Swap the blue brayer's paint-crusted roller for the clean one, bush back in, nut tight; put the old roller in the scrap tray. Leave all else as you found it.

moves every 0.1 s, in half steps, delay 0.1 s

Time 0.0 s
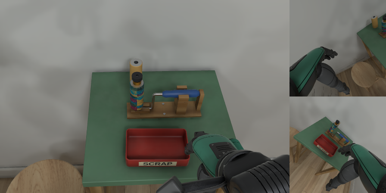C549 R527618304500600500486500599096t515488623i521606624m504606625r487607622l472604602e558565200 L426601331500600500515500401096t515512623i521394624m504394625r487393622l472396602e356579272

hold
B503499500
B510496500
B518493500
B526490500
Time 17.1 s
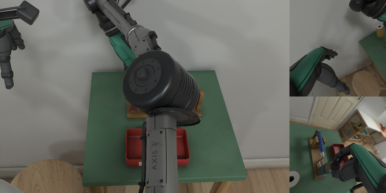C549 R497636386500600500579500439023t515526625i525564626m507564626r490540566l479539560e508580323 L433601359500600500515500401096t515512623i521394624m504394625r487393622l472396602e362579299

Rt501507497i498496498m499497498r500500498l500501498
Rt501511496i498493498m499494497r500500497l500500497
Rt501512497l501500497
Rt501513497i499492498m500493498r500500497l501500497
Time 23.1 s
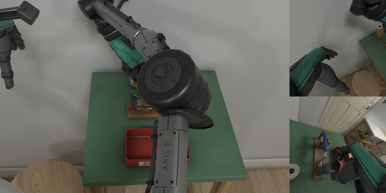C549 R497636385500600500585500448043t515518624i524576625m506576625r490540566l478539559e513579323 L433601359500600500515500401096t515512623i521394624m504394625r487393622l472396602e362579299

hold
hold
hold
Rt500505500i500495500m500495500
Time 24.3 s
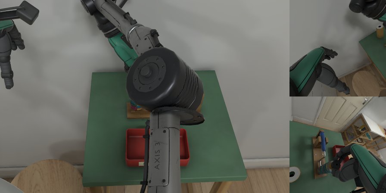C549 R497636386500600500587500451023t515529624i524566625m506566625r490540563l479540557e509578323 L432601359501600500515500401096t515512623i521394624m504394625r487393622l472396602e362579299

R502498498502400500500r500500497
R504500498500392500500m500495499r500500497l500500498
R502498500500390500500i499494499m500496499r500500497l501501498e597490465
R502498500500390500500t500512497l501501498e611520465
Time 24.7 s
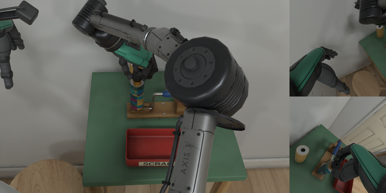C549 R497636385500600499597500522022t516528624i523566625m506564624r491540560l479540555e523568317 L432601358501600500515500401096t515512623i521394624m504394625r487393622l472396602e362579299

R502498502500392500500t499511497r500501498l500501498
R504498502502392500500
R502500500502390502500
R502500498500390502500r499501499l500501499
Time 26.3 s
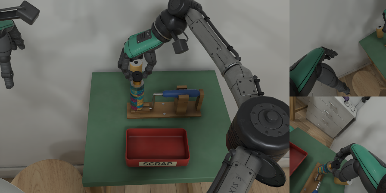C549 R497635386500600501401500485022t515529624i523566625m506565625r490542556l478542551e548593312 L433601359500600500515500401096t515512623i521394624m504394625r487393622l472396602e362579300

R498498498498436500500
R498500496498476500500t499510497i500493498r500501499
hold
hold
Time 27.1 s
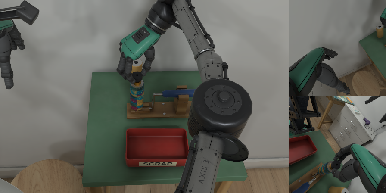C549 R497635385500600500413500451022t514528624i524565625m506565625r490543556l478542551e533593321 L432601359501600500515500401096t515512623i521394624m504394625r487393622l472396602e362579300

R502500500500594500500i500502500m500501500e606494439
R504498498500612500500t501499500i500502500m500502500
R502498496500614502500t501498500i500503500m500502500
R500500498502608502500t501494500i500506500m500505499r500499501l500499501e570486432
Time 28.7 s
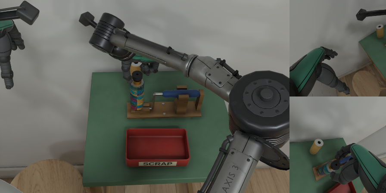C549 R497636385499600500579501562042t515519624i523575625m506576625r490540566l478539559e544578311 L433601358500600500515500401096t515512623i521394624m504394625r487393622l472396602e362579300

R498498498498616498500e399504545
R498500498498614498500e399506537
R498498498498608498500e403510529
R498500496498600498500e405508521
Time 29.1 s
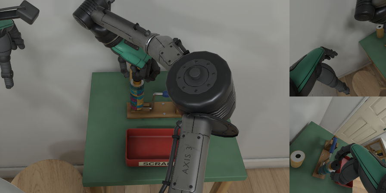C549 R497636386499600500598501481042t515519624i523575625m506576625r490540566l478539560e523578321 L433600359500600500515500401096t515512623i521394624m504394625r487393622l472396602e362579300

R498498498498578500500e422504508
R498494502502540500500
R500496500
hold
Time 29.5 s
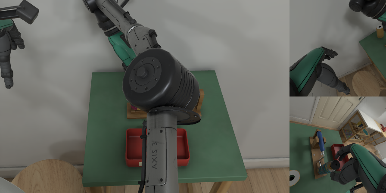C549 R497635386500600500579500439042t515518624i523575625m506576625r490540566l478539560e508579323 L432601359501600500515500401096t515512623i521394624m504394625r487393622l472396602e362579300

hold
R502500502t500504500i500496500m500496500
Rt500510500i500490500m500490500
Rt500511500i500489500m500489500
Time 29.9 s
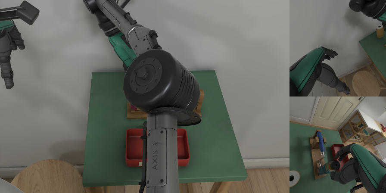C549 R497635386500600500580500440038t515520624i523573625m506573625r490540566l478539560e508580323 L432601359500600500515500401096t515512623i521394624m504394625r487393622l472396602e362579300

Rt500510500i500488500m500489500
Rt500496500i500495500m500495500
R500498500500496500500t500501499i500500499m500500499
R500500500500474500500t501508498i499500499m500499499r500500498l500500498
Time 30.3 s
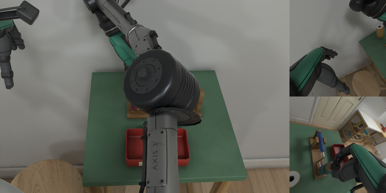C549 R498635386500600500580500440024t515524624i524563626m506564626r490540566l478539560e508580323 L433601358500600500515500401096t515512623i521394624m504394625r487393622l472396602e362579300

R500500500500446500500t501515497i499498499m500498499r500500497l501500497e532460483
R500498500500418500500t500512497i499495498m500496498
R502498498500400500500t500511497i500493498m500494498r500500497l501501497
R502498498500392500500m500493498r500500497
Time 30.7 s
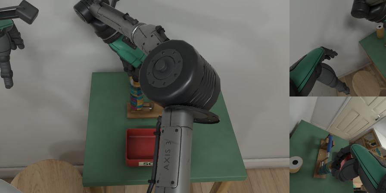C549 R497636386500600500598500483022t516528624i523565625m506565625r490540563l479539557e514573320 L432601359501600500515500401096t515512623i521394624m504394625r487393622l472396602e362579299

R502498500500390500500t499512497m500494498l500500498e597488463
R502498500500390500500i499495499r500500497l500500498e613520463
R502498500500392500500
R502498500502392500500r500501497l500501498
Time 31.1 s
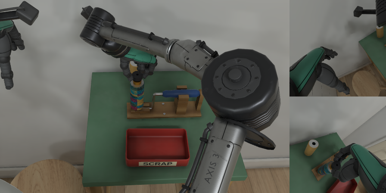C549 R497636386500600499580501560022t516527624i524564625m507564625r491540559l479540554e535570313 L432601359501600500515500401096t515512623i521394624m504394625r487393622l472396602e362579300

R502498500502390500500
R504498500500390502500
R504500500500392502500r499501499l500501499e567538452
R504500500500398502500
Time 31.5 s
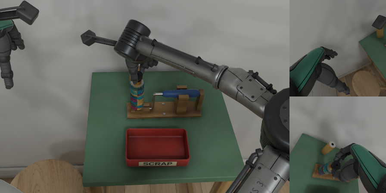C549 R497635385500600499510501599022t516528624i524564625m507565625r491541557l479541552e554577303 L433601359501600500515500401096t515512623i521394624m504394625r487393622l472396602e362579299

R504500500500404502500
R504500502500410502500r500501499l500500499
R504500502500412502500
R502500502500410502500
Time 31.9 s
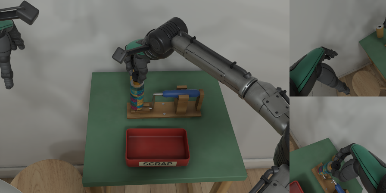C549 R497635385501600500443501582022t516528624i524564625m507565625r490542556l478542551e561584298 L432601358501600500515500401096t515512623i521394624m504394625r487393622l472396602e362579299

R502500502500404502500e477544537
R502500500498398502500
R502500500496394502500
R500500500498390502500e414508572
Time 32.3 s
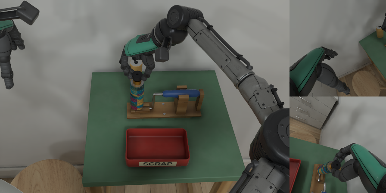C549 R497635385501600501403501524022t516529624i524565625m507566625r490543556l478542551e556591305 L433601359500600500515500401096t515512623i521394624m504394625r487393622l472396602e362579299

R500500500498388502500
R500498498498396500500
R498498496496436500500
R498498496496476500500
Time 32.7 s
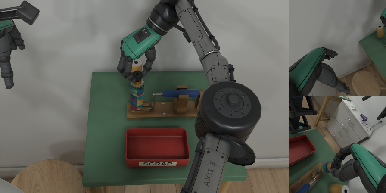C549 R497635386500600501413501451022t516528624i524565625m507566625r490543556l478542551e536593319 L432601359500600500515500401096t515512623i521394624m504394625r487393622l472396602e362579300

hold
hold
hold
hold
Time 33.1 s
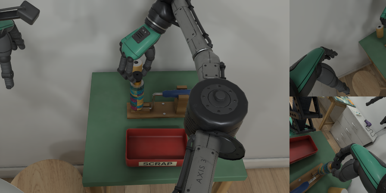C549 R497635385500600500415500447022t516529624i524565625m507566625r490543556l478542551e531593321 L433601359500600500515500401096t515512623i521394624m504394625r487393622l472396602e362579300

hold
R498498500
hold
hold
hold
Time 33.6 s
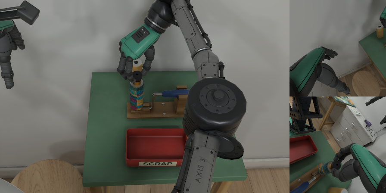C549 R497635386500600500415500447022t516528624i524564625m507566625r490543556l478542551e530593322 L433601359500600500515500401096t515512623i521394624m504394625r487393622l472396602e362579300

R500498498502506500500t499505499i500497499m500496499
R500498500502518500500t500501500i500499500m500499500
R502498500500556500500t500499500i500501500m500501500e571492466
R502498500500594500500t501499500i500502500m500502500
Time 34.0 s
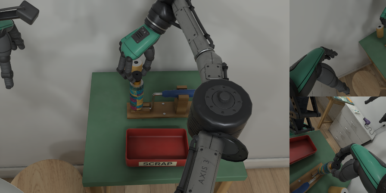C549 R497635386500600501412500452023t515527624i524564625m507566626r490543556l478542551e533593320 L432601359501600500515500401096t515512623i521394624m504394625r487393622l472396602e362579300

R504498498500612500500t501499500i500503500m500503500
R502498498500616502500t501497500i500504500
R502500500502610502500t500492500i499510500m500507499r500500503l500499503e570486434
R500500500502602502500m499508499r500499504
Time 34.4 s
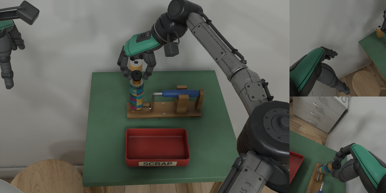C549 R497635385501600499403501526028t516526624i524568625m507570626r490543556l478542551e554592307 L433601358501600500515500401096t515512623i521394624m504394625r487393622l472396602e362579299

R500498500502596502500t499495500i500506500r500497504l501498506
R500498500502594500500i500501500m500502500r500498505
R500498500500594500500m500499500r500500504l500500503e500472490
R500500500500598500500t500499500r500500504l500500502
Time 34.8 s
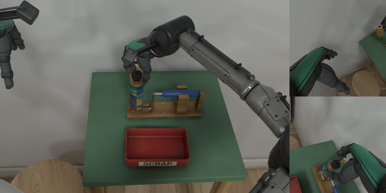C549 R497635385500600500445501583043t515519624i524576625m506577625r490540561l479539556e562588298 L433601359501600500515500401096t515512623i521394624m504394625r487393622l472396602e362579300

R500498500502600498500r500500502l500500502
R498498500502606498500r500500502
R500498500500612498500e435466552
R500498502500616498500
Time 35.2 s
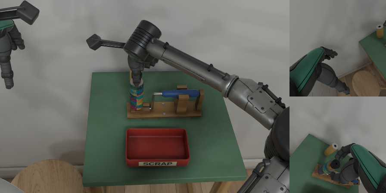C549 R497635385499600500516500599043t515518624i523576625m506576625r490540565l478539559e557582302 L433601359500600500515500401096t515512623i521394624m504394625r487393622l472396602e362579300

R500498500500616498500e408474561
R498500498498616498500
R500498500498616498500e401500553
R498500498496616498500e395500545
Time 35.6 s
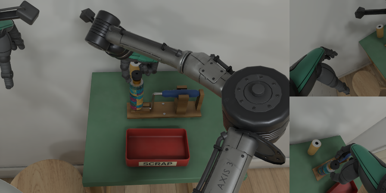C549 R497635386498600501585501553043t515518624i523576625m506576625r490540566l478540559e539577314 L432601359500600500515500401096t515512623i521394624m504394625r487393622l472396602e362579299

R498500498496616498500e393504539
R498498498498610498500e403512529
R498502496498600498500e408512519
R498498498498578500500e418502508
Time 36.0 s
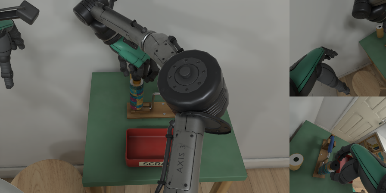C549 R497635386499600500596501471043t515518624i523576625m506576625r490540566l478540559e518579322 L432601359500600500515500401096t515512623i521394624m504394625r487393622l472396602e362579300

R498494500500540500500
hold
R502500498500502500500
R502500500500500500500
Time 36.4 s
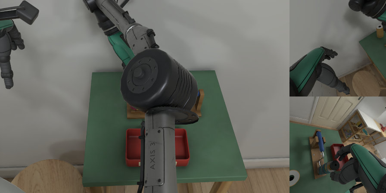C549 R497635386500600500579500439043t515518624i523576625m506576625r490540566l478540559e507579323 L432601359501600500515500401096t515512623i521394624m504394625r487393622l472396602e362579300

R500500500
Rt500504500i500496500m500496500
R500498504t500510500i500490500m500490500
R500498506t500511500i500488500m500489500
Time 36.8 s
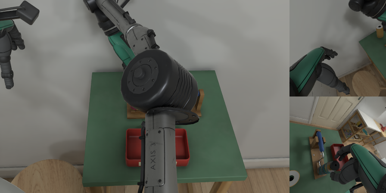C549 R497635386500600500579500439042t515518624i523575625m506575625r490540566l478540559e507579323 L433601359500600500515500401096t515512623i521394624m504394625r487393622l472396602e362579300

Rt500511500i500488500m500488500
Rt500506500i500495500m500495500
Rt500501499i500498499m500500499
R500500500500490500500t501506498i499496498m500499498r500500499l501500499
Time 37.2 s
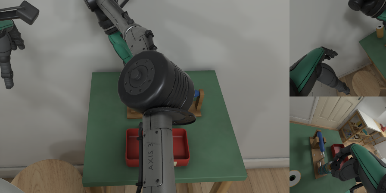C549 R497635386500600500579500439023t515527625i524565626m506564626r490540566l478540559e506580324 L433601359500600500515500401096t515512623i521394624m504394625r487393622l472396602e362579300

R500500500500464500500t501511497i499493498m500496498r500500497l501500497e520468489 Le500498500
R500500500502436500500t501513497m500495499
R502498498502412500500i499492498m500495499r500500497
R502500498500396500500m500495498r500500497l500500498
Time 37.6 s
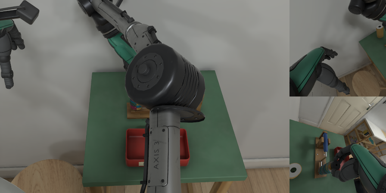C549 R497635386500600500592500461022t515528624i524565626m506564625r490540563l479540557e511574321 L432601359501600500515500401096t515512623i521394624m504394625r487393622l472396602e362579300

R502500498500390500500l500500498e595476467
R502500498500390500500r500500497l500501498e609504467
R502500498500390500500e613520461
R502498498500390500500t500513497r500501497l500501498
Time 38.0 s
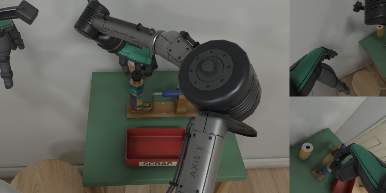C549 R497635386500600500592500539022t516527624i524565626m506564625r490540560l479540554e530569314 L432600359501600500515500401096t515512623i521394624m504394625r487393622l472396602e362579299

R502498498500390500500
R502500500502390500500e587526446
R502500500502390500500r499501498l500501498
R502500498500394500500
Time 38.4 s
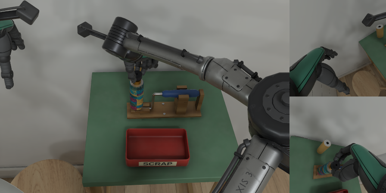C549 R497635386500600499534500594022t516528624i524565626m506564625r490541557l478541552e551574304 L433601359501600500515500401096t515512623i521394624m504394625r487393622l472396602e362579299

R502500498500402502500e543536469
R504500502500408502500i499492498r500502499
R502500502500410502500
R502500502498412502500e504544514
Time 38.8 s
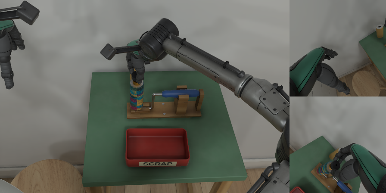C549 R497635385501600500460500592022t516528624i524565626m506564625r490542556l478542551e560581298 L433601359501600500515500401096t515512623i521394624m504394625r487393622l472396602e362579299

R502500502498408502500e489554528 Le500498500
R502502500498400502500
R500502500498392502500
R500500500498388502500
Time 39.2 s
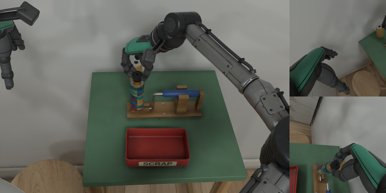C549 R497635385501600501411501545022t516528624i525565626m506564625r490543555l478542551e558590303 L433601358500600500515500401096t515512623i521394624m504394625r487393622l472396602e362579299

R500500498496388502500
R500502498496388500500
R498502498496406500500e378496559
R498500496496448500500t500511497i498490497
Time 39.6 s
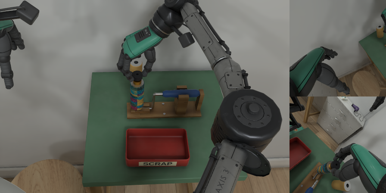C549 R497635386500600502406501465022t515529624i525566626m506565625r490543555l478542551e539593318 L433601359500600500515500401096t515512623i521394624m504394625r487393622l472396602e362579299

hold
R502500496498498500500
R502500500
hold
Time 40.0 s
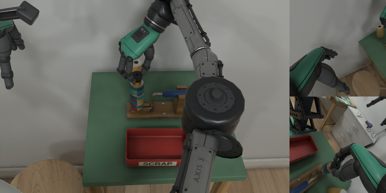C549 R497635385500600500417500445022t515528624i524565626m506564625r490543555l478542551e530592322 L433601358500600500515500401096t515512623i521394624m504394625r487393622l472396602e362578299

hold
hold
R500500498
hold
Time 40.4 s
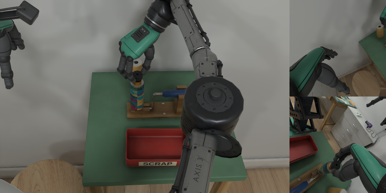C549 R497635386500600500417500445022t515528624i524565626m506564625r490543555l478542551e530593322 L432601359501600500515500401096t515512623i521394624m504394625r487393622l472396602e362578299

R502502498
hold
hold
R500500500500506500500t501510497i498493498m500496499
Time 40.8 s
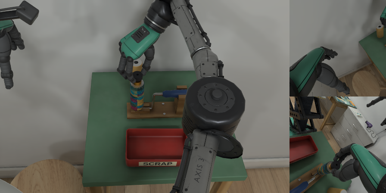C549 R497635385500600500417500445022t515528624i524565626m506564625r490543555l478542551e530593322 L432601358501600500515500401096t515512623i521394624m504394625r487393622l472396602e362578299

R500500500500518500500t501504499i499497499m500498500
R502502502500556500500t500499500i500501500m500501500
R502502502500594500500e610494439
R504500498500614500500t501499500i500502500m500502500
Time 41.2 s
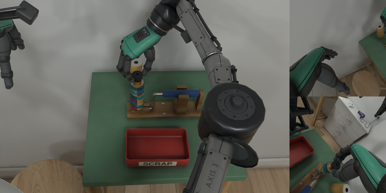C549 R497635386501600500404501471024t514527624i524566626m506565625r490543555l478542551e537593319 L432601359501600500515500401096t515512623i521394624m504394625r487393622l472396602e362578299

R502498496500616502500t501498500i500502500m500502500
R500498498502610502500t500496500i500505500m500503499e572484432
R500498500502602502500t500492500i500509500m500508499r500499502l500499501
R500498500502598502500m500508499r500498506l501498505
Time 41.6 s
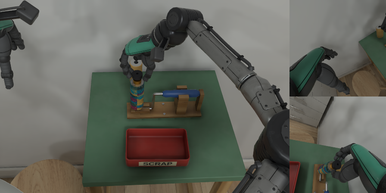C549 R497635385501600499414501550031t514524624i524570626m506570625r490543555l478542551e557590304 L433600358501600500515500401096t515512623i521394624m504394625r487393622l472396602e362579299

R500500500502596500500m500505501r500498504l500498504
R500498500502594500500m500500501r500498507l501499506
R498498500502596500500
R498498500500598500500r500499505l501499504e475466519
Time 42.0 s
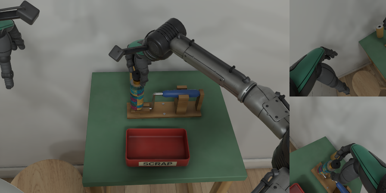C549 R498635385500600499467500594043t515518624i524576626m506576625r490540563l478539557e562587298 L433601359500600500515500401096t515512623i521394624m504394625r487393622l472396602e362578299

R498498500500602498500r500500502l500500502
R498496500500610498500l500500501
R498498500500616498500e420470560
R498498500500618498500
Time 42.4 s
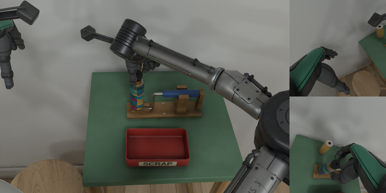C549 R497635385499600500543501590043t515518624i524576626m506576626r490540566l479539560e554580304 L433601358500600500515500401096t515512623i521394624m504394625r487393622l472396602e362578299

R498498500500618498500e402484559
R498500498498618498500
R498500498496616498500e397504547
R498500496496616498500e397506539
